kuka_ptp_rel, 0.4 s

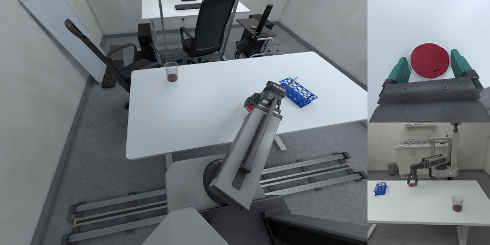R joints 44 13 13 7 -71 160, 412 -326 791, 31 -15 -94, -44 -90 0, 89. Torso joints 493. Base. Camera 22 159 1358, 51 -8 -85, -16 -99 0

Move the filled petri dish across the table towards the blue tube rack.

PTP_REL {A1 5.79, A2 -0.1, A3 -0.1, A4 -0.18, A5 0.34, A6 -0.24}
GRIP(86.5)
